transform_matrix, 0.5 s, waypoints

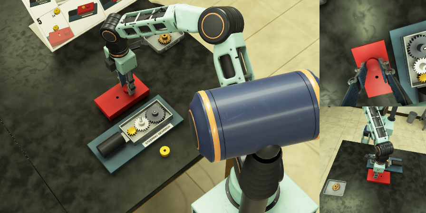R 587 56 66, 0 0 -100, -100 -4 0, 34. Base. Camera -291 432 1295, 49 -27 -83, -59 -80 -9
matrix: 0.036 -0.999 0.001 0.587 -0.999 -0.036 0.001 0.056 -0.001 -0.001 -1.000 0.066; gripper: 0.034
base: 0.000 0.000 0.000

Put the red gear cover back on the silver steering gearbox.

matrix: 0.035 -0.999 0.002 0.545 -0.999 -0.035 0.002 0.055 -0.002 -0.002 -1.000 0.144; gripper: 0.000
